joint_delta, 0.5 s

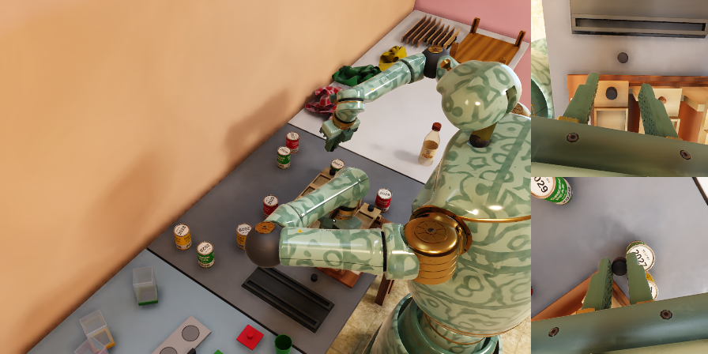R joints 104 42 -101 110 -138 97 66, 537 -197 144, 23 -10 -97, -41 -91 0, 17. L joints 94 31 -99 134 119 -125 47, 351 144 122, 5 24 -97, 98 -20 0, 46. Torso joints 216. Base. Camera 38 891 1142, 41 -59 -70, -81 -58 2

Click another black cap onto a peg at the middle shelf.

R503414522662450665791483
